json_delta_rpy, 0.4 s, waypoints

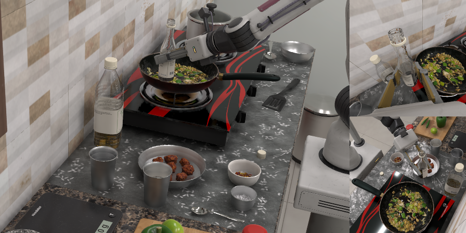R 587 70 278, 80 -33 -50, -38 -92 0, 44. Camera 175 1594 917, 21 -86 -47, -96 -28 9

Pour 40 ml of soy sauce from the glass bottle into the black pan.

{"arm": {"position": {"x": -0.1, "y": 0.0, "z": 0.3}, "grip": 0.21}}
